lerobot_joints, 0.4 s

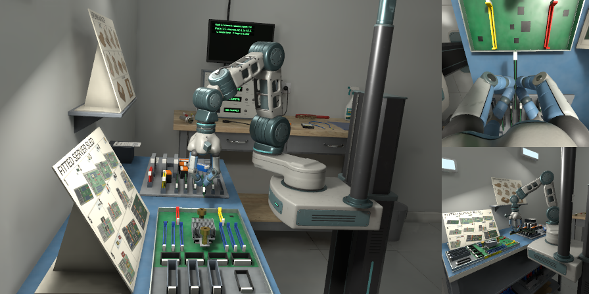R joints 50 -87 4 122 0 54 81, 414 53 93, 0 0 -100, 70 -71 0, 9, tips 0 -14 156, 14 0 157, 0 14 156, -14 0 156. Torso joints 575. Base. Camera 513 1277 486, -12 -97 -22, -99 11 7
{"j1.pos": 50.3, "j2.pos": -86.5, "j3.pos": 4.3, "j4.pos": 122.1, "j5.pos": 0.0, "j6.pos": 53.8, "j7.pos": 81.4, "grip.pos": 5, "thumb_x.pos": 0.0, "thumb_y.pos": -13.7, "thumb_z.pos": 156.0, "index_x.pos": 14.0, "index_y.pos": 0.0, "index_z.pos": 156.5, "middle_x.pos": 0.0, "middle_y.pos": 14.0, "middle_z.pos": 156.3, "ring_x.pos": -13.5, "ring_y.pos": 0.0, "ring_z.pos": 156.5, "t1.pos": 574.5, "forward.pos": 0.0, "left.pos": 0.0, "turn_left.pos": 0.0}

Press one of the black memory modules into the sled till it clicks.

{"j1.pos": 42.6, "j2.pos": -86.9, "j3.pos": 21.5, "j4.pos": 98.7, "j5.pos": 0.0, "j6.pos": 59.5, "j7.pos": 89.4, "grip.pos": 0, "thumb_x.pos": 0.0, "thumb_y.pos": -3.4, "thumb_z.pos": 150.5, "index_x.pos": -4.1, "index_y.pos": 0.0, "index_z.pos": 145.9, "middle_x.pos": 0.0, "middle_y.pos": -3.9, "middle_z.pos": 146.3, "ring_x.pos": 3.8, "ring_y.pos": 0.0, "ring_z.pos": 146.4, "t1.pos": 574.4, "forward.pos": 0.0, "left.pos": 0.0, "turn_left.pos": 0.0}
